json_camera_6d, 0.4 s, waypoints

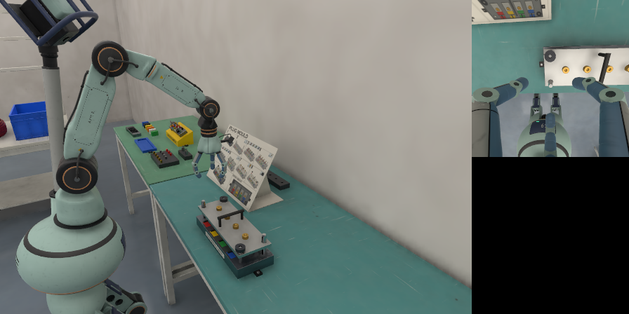R -95 57 1230, 2 92 39, -5 39 -92, 80, tips 0 -48 147, 41 24 147, -42 24 147. Base. Camera 765, -2 -92 -39
{"arm": {"position": [-0.095, 0.057, 1.230], "rotation": [0.999, 0.001, -0.053, -0.049, 0.390, -0.920], "gripper": 0.080, "thumb": [0.000, -0.048, 0.147], "index": [0.041, 0.024, 0.147], "middle": [-0.042, 0.024, 0.147]}, "base": [0.000, 0.000, 0.000]}

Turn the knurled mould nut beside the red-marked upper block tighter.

{"done": true}
